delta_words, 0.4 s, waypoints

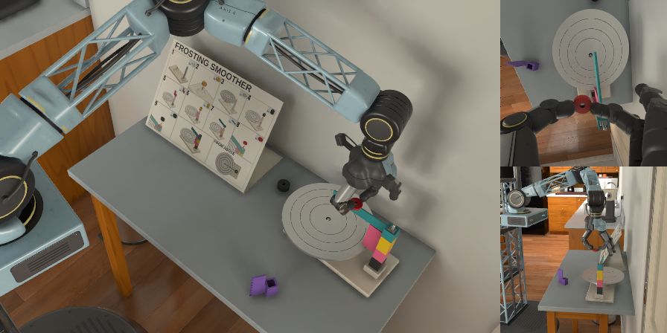R 304 968 739, 0 100 1, 82 -1 57, 23, tips 0 -26 158, 30 95 176, 0 20 160, -30 95 176. Base. Camera 2026, 4 76 65, 100 -6 0

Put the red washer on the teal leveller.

R right 73 down 7 near 28 cw 14 tipright 1 close 15t500508496i500500500m500486493r500501500 B500500500
